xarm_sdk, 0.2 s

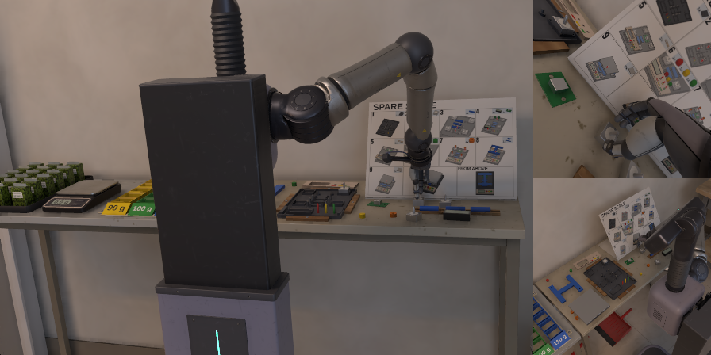R 508 -348 37, 0 0 -100, 100 0 0, 31, tips 13 17 105, 20 60 106, 5 61 105, -8 34 55. Base. Camera -1205 -491 550, 92 31 -25, 30 -95 -8
arm.set_servo_cartesian([507.5, -348.0, 36.6, -180.0, 0.2, 90.2])
arm.set_gripper_position(329)
arm.move_thumb(13.0, 16.8, 105.0)
arm.move_index(20.2, 60.3, 105.7)
arm.move_middle(5.5, 60.8, 105.4)
arm.move_ring(-8.4, 33.6, 55.1)
base.move(0.0, 0.0, 0.0)

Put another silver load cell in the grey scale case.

arm.set_servo_cartesian([507.3, -349.7, 19.7, -179.9, 0.2, 89.7])
arm.set_gripper_position(237)
arm.move_thumb(13.0, 20.8, 105.0)
arm.move_index(20.2, 55.3, 105.7)
arm.move_middle(5.5, 55.8, 105.4)
arm.move_ring(-8.4, 33.6, 55.2)
base.move(-0.1, -0.1, 0.0)
